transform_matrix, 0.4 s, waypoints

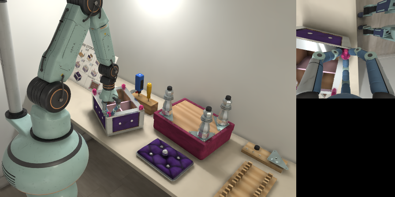R 319 41 149, -2 0 -100, -78 62 1, 21, tips 0 -19 146, 16 8 145, -16 10 145. Base. Camera -397 -807 903, 66 55 -51, 66 -75 6
matrix: -0.621 -0.783 -0.016 0.319 -0.783 0.621 0.001 0.041 0.009 0.013 -1.000 0.149; gripper: 0.021; thumb: 0.000 -0.019 0.146; index: 0.016 0.008 0.145; middle: -0.016 0.010 0.145
base: 0.000 0.000 0.000

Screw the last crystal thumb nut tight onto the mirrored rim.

matrix: -0.995 -0.095 -0.015 0.320 -0.095 0.996 0.002 0.042 0.015 0.004 -1.000 0.149; gripper: 0.005; thumb: 0.000 -0.007 0.140; index: 0.000 0.001 0.137; middle: -0.003 0.000 0.138
